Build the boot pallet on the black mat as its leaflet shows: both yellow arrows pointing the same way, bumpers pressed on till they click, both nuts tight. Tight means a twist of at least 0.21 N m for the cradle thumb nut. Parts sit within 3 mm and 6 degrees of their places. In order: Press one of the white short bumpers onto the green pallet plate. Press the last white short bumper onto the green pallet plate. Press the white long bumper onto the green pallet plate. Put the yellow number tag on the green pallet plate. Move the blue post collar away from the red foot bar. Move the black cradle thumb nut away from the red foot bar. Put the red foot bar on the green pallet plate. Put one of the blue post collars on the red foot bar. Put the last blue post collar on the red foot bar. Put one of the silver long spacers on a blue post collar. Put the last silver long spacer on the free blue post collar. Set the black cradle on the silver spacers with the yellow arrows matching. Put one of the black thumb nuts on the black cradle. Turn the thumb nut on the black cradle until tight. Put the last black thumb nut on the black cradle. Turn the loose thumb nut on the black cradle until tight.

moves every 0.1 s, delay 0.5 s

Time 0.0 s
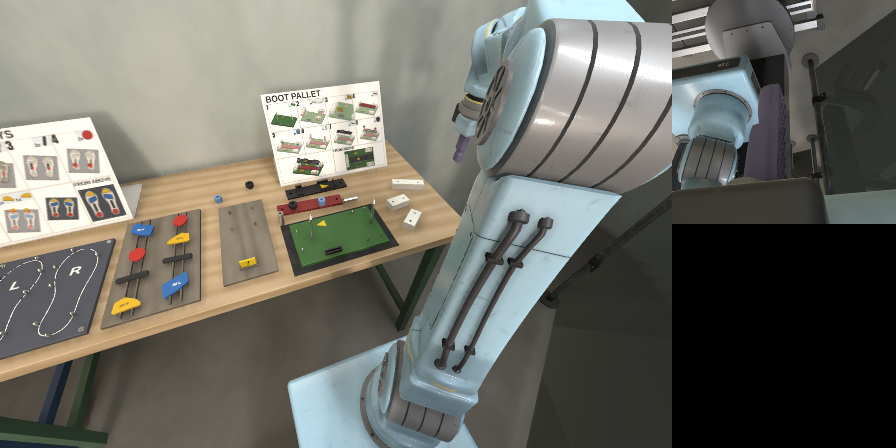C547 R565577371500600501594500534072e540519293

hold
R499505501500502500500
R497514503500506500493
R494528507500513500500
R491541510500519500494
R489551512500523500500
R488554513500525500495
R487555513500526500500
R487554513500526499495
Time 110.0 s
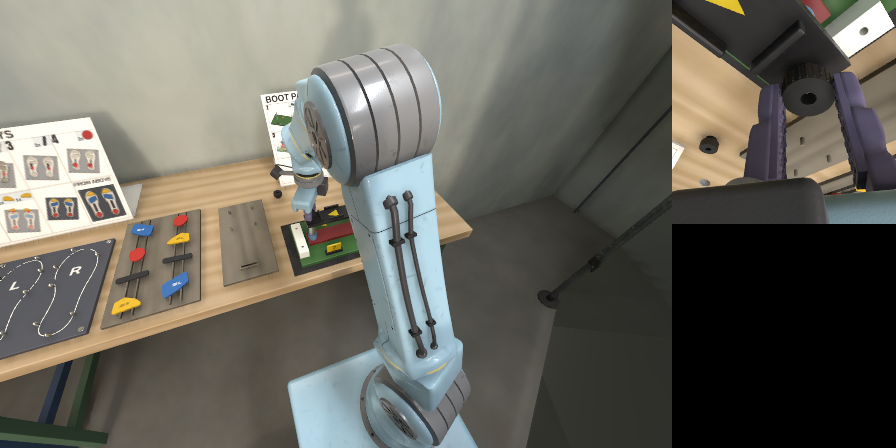C547 R483617372499600501470500405026e507526306

hold
R500501500500500500514
R500502500500500500508
hold
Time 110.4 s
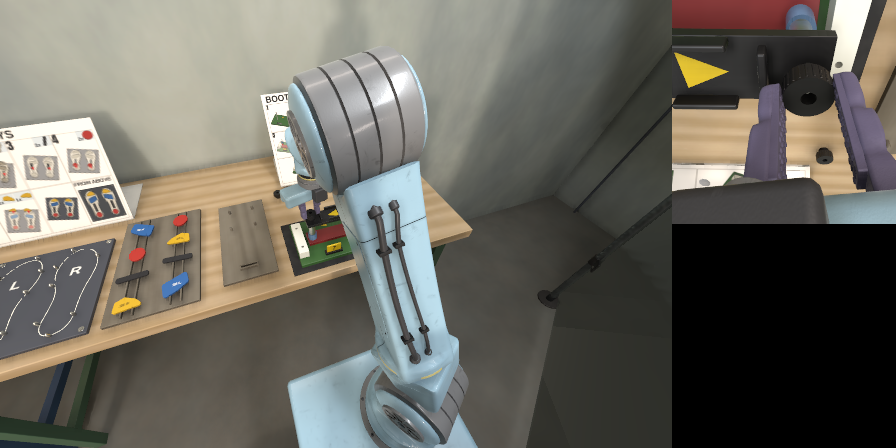C547 R485617371499600500413500451026e504526303

hold
hold
R499499502500486500500
R499498505500464500500
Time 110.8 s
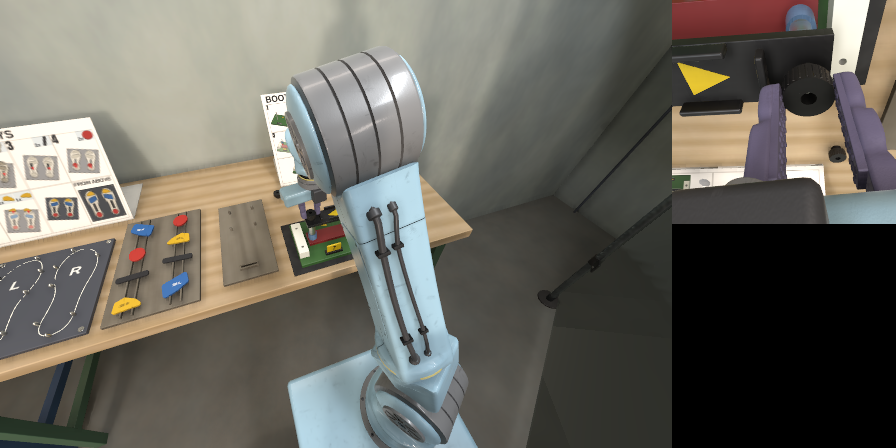C547 R485618371499600500411500454029e503525302

R497498506500450500500
R496499505500446500500
R493500504500445500500
R492500502500444500500
R492500500500443500500
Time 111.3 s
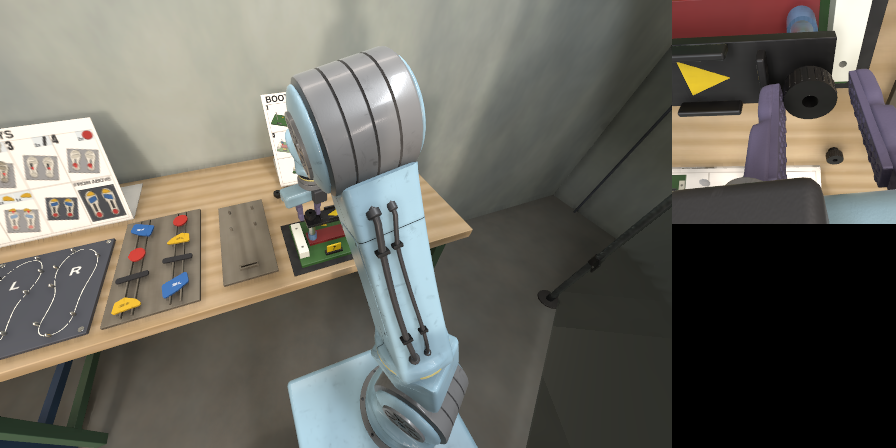C547 R485618371500600500415500447035e503526303

R493500498500442500500
R493500497500443500500
R493501495500443500500
R495501494500444499500
